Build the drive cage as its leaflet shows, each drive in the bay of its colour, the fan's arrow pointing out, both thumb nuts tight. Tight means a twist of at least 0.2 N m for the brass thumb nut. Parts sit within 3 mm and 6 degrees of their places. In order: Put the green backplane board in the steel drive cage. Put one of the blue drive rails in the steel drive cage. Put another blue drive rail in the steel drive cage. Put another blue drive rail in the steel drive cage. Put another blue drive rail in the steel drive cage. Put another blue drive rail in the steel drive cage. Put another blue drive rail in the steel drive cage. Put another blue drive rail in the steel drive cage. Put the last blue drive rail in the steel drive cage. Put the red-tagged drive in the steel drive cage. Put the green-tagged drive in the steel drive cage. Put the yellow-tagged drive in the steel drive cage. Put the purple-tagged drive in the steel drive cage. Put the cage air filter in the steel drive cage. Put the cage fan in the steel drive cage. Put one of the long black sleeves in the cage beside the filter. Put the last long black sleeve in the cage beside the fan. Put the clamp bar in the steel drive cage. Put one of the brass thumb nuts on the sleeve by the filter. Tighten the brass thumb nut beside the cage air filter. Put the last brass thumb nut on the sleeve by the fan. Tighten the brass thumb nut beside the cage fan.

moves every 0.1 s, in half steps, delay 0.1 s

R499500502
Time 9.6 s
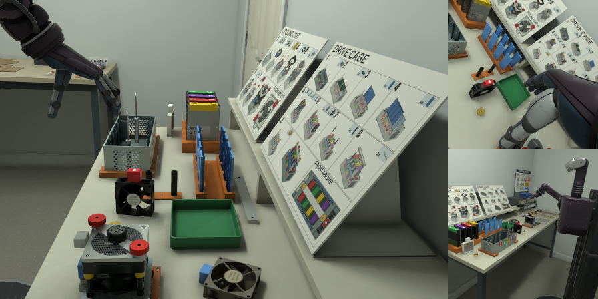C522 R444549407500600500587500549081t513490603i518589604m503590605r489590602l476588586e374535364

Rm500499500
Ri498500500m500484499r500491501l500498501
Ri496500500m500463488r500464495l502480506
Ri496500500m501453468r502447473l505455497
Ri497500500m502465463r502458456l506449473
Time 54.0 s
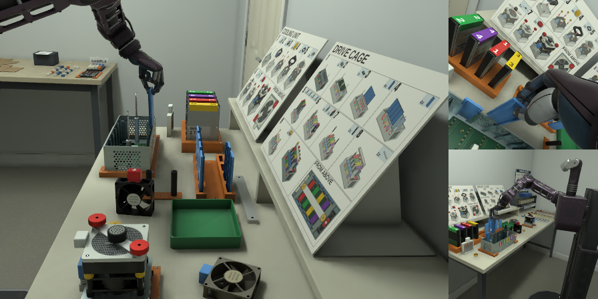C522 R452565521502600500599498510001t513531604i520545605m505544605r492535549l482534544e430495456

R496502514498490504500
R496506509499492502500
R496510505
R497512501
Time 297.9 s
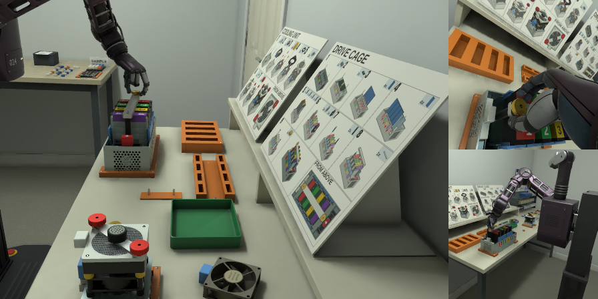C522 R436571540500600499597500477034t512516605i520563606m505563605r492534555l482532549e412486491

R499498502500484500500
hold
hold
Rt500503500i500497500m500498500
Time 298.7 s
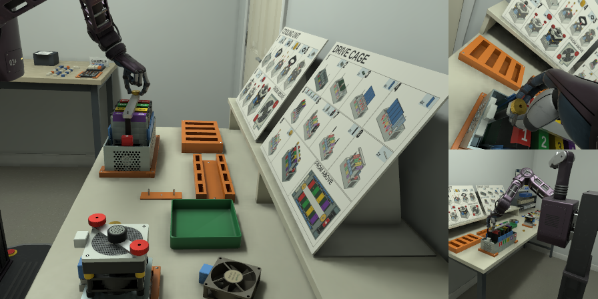C522 R436571540500600499599500489024t512521605i520556606m505557605r492534556l482532549e412485489

Rt500500499i500494500m500495500
Rt500499500i500499500m500497500
Rt501509498i499494498m500497498r500500499
Rt502521494i498490496m500493496r500500498l501501498
Rt503529490i498486495m499489495r500500497
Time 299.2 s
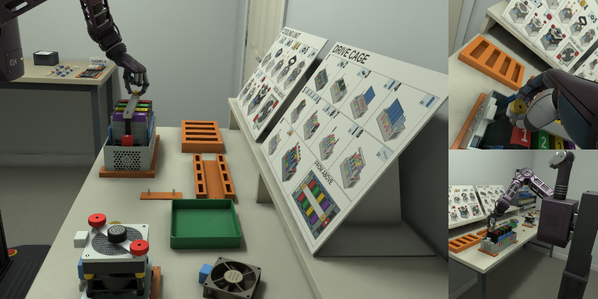C522 R436571540500600500599500489019t512522604i520554606m505554605r492534555l482532549e412485489

hold
Ri497486495m499488495r500500498l500500498
Rt504526490m500488495r500500498
R499500502500512500500r500500498l500500498
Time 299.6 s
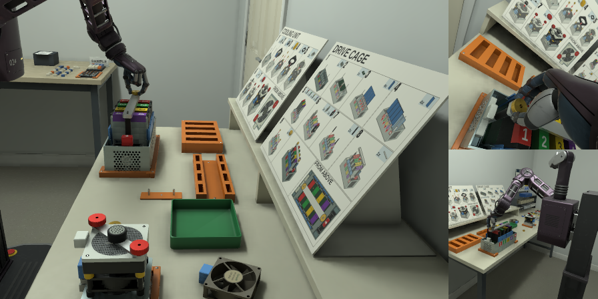C522 R436571540500600499599500489018t511524604i520554605m504554605r492534552l482533546e412486489

R498500499500526500500
R497500501500534500500i498485495r500500498l500501498
R497500501500536500500
R498500499500538500500t508526490r500500498l500501498
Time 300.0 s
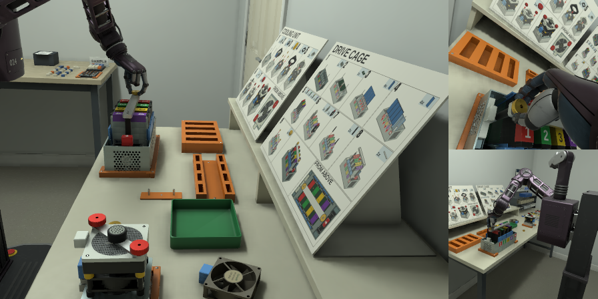C522 R436571541500600500595500469017t508524604i521552605m505555605r492534550l482534544e412486493

R498500499500538500500e496502533
R497498501500538500500t510525490i496487495r500501498l500501499
R499498502500538500500t511524490m500489495
R499500502500538500500t511526490i496486495m500488495e505518518
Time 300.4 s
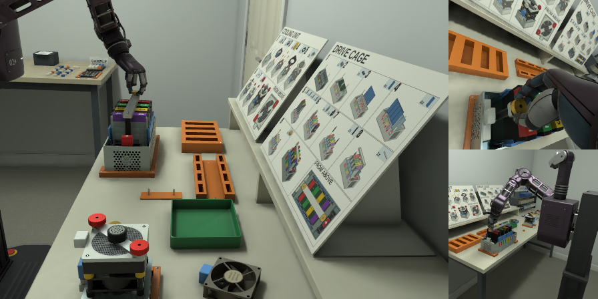C522 R436571541500600500582500443017t510524604i521553605m505555605r492535547l482535543e412487499

R497500501500538500500r499501499
R496498500500538500500e494502528
R496500500498538499500m499486494r500501500e486492535
R496498500498528499500
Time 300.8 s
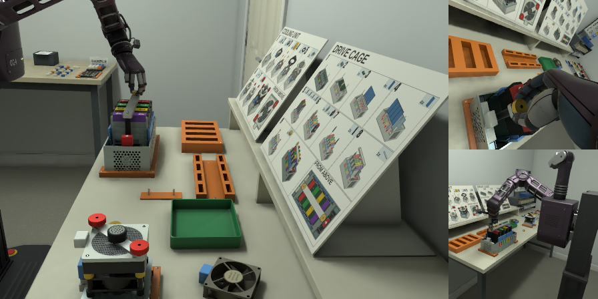C522 R436571541500600500567500426017t509524604i521552605m505555605r491535547l482535543e411488504

Rt511526490r500501500
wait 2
Rt508518494i498491497m500491496
Rt502504499i499498499m500498499
Rt500498500i500502500m500501500
Rt500496500i500503500m500503500
